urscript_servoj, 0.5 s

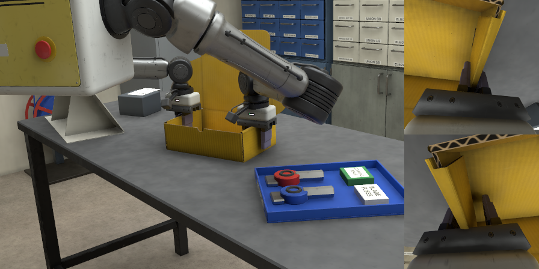R joints 33 49 -50 103 55 -89 55, 462 -300 32, 0 1 -100, 23 97 1, 42. L joints 62 4 -84 69 63 -84 51, 534 -54 50, 0 0 -100, 26 97 0, 9. Torso joints 383. Base. Camera -909 -694 484, 89 36 -28, 36 -93 -7
servoj([0.5715, 0.8468, -0.8789, 1.7934, 0.9644, -1.5491, 0.9605]) # right
rq_move(140) # right
servoj([1.0896, 0.0652, -1.4643, 1.2130, 1.0953, -1.4682, 0.8842]) # left
rq_move(231) # left
set_torso([0.383])
set_base([0.000, 0.000, 0.0000])

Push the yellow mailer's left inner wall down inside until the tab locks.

servoj([0.5638, 0.8421, -0.8852, 1.7850, 0.9531, -1.5367, 0.9597]) # right
servoj([1.0749, 0.0642, -1.4699, 1.2010, 1.0857, -1.4517, 0.8773]) # left
rq_move(255) # left
set_torso([0.382])
set_base([0.000, 0.000, -0.0004])
